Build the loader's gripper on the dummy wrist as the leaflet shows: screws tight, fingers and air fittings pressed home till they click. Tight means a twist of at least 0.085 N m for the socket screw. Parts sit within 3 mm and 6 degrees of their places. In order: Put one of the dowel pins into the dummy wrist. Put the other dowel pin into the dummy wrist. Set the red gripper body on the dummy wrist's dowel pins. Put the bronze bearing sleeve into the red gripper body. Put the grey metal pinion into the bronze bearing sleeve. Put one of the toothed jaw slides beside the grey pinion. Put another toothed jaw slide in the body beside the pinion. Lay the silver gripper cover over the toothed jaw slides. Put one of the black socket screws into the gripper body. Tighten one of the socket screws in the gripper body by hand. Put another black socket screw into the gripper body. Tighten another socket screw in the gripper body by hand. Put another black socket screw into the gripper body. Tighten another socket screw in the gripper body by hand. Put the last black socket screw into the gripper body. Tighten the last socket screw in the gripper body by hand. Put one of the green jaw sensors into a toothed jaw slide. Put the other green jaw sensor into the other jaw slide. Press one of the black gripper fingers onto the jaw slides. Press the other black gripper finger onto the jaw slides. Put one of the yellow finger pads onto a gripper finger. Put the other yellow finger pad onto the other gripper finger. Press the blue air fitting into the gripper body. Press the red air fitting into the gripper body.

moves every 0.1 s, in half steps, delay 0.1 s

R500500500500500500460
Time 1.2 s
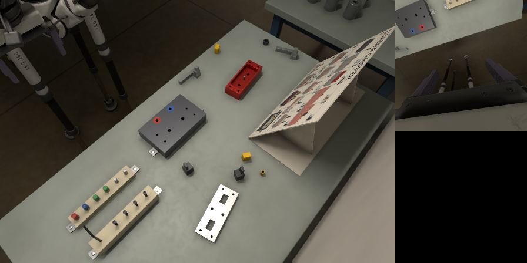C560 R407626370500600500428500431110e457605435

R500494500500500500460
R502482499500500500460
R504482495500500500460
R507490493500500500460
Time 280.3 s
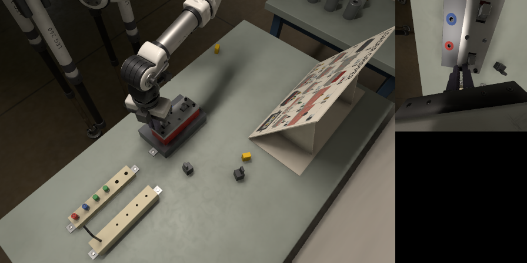C560 R466683363500600500586500448008e511620441

R499500498501616502500e504520502
R499500498501614502500
R499500498500614500500
R499500498500614500500
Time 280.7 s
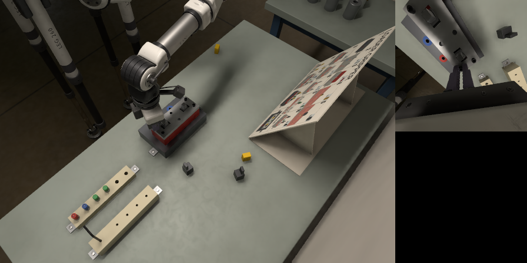C560 R466683363500600500532500405008e511623441

R497500499501616502500
R497500499501616502500
R497500499501616502500
R497500499501616502500
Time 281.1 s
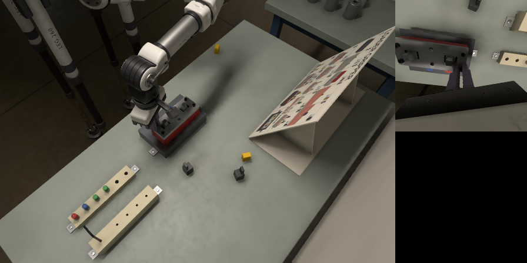C560 R466683363500600500454500411008e511625441

R497500499501614502500
R497500499499614503500
R497500499498614501500
R497500499498600501500e501514502
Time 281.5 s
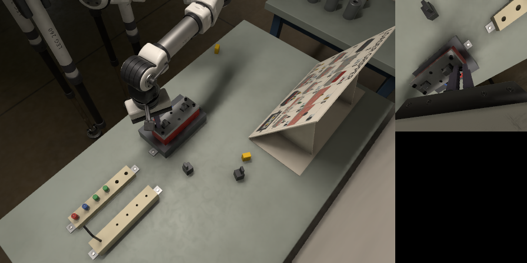C560 R466683363500600500402500480008e512627441

R497500499500578500500
R497500499501548502500
hold
hold
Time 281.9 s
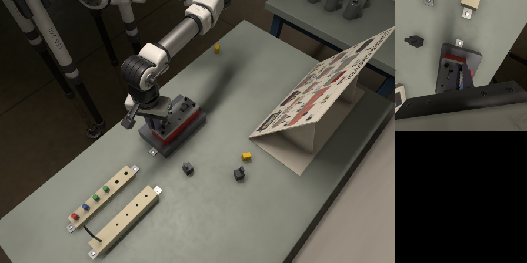C560 R466683363500600500404500528008e512628440

hold
R499500498500500500510
R499500498500500500506
hold
hold
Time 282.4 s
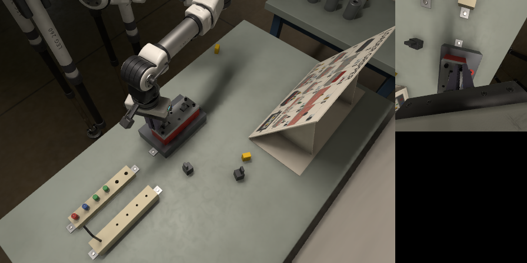C560 R466683363500600500404500529008e512628440

R498500501500488500500
R501500502500466500500
R501500502500440500500
R500500500500414500500
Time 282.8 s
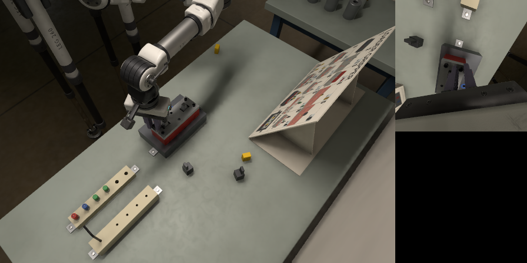C560 R466683363500600500401500514014e512628440

R500500500500394500500
R500500500500386500500e500496500
R500500500500386500500
R500500500500386500500
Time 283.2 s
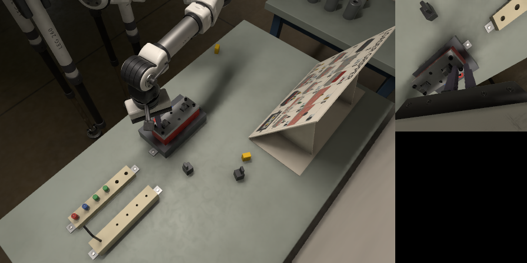C560 R466683363500600500412500453014e512626441

R500500500499384498500
R500500500499384498500
R500500500500386500500
R500500500500386500500
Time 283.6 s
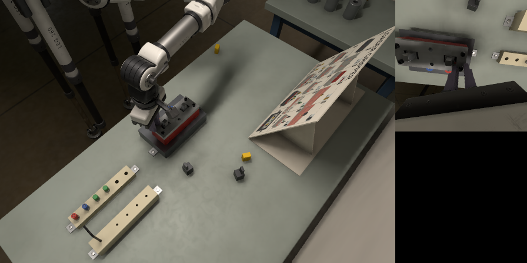C560 R466683363500600500472500404014e511624441

R500500500500384500500
R500500500500384500500e499492503
R500498500500386500500
R500498500499386498500
